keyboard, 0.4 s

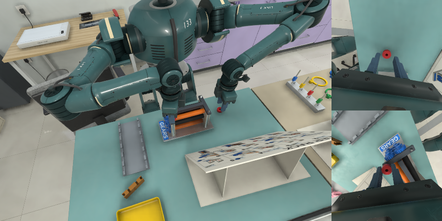R -11 500 348, 0 100 0, 12 0 99, 26. L 218 614 481, 1 100 0, 12 0 -99, 37. Base. Camera 661, -6 80 60, 100 7 0

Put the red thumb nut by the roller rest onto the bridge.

R> a1 f5 x3
